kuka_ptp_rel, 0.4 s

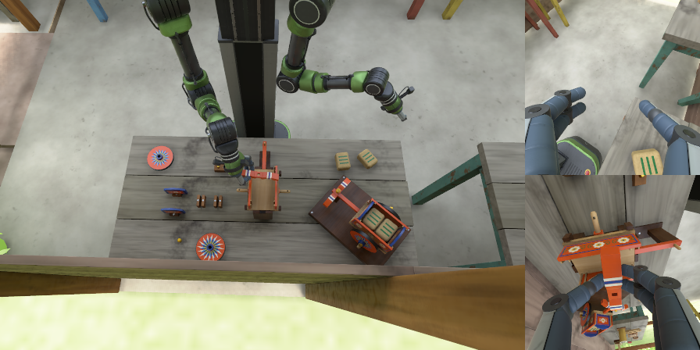R joints -27 9 120 -4 -89 -144, 486 25 252, -5 34 -94, -100 6 8, 17, tips 0 -16 144, 12 17 146, -12 17 146. L joints 67 -12 132 1 -71 120, 172 625 233, -36 55 -76, 90 42 -12, 73, tips 0 46 145, 12 -45 146, -12 -44 146. Torso joints 728. Base. Camera 882 108 1302, -35 -3 -94, -3 100 -2

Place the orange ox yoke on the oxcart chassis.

R: PTP_REL {A1 -9.78, A2 -14.57, A3 9.55, A4 -5.75, A5 6.80, A6 7.37}
R: GRIP(1.6)
R: SET_thumb({thumb_x 0.0, thumb_y -1.9, thumb_z 1.7})
R: SET_middle({middle_x 0.0, middle_y -2.0, middle_z -0.6})
L: PTP_REL {A1 -0.12, A2 0.05, A3 -0.07, A4 -0.11, A5 0.01, A6 0.09}
L: GRIP(73.8)
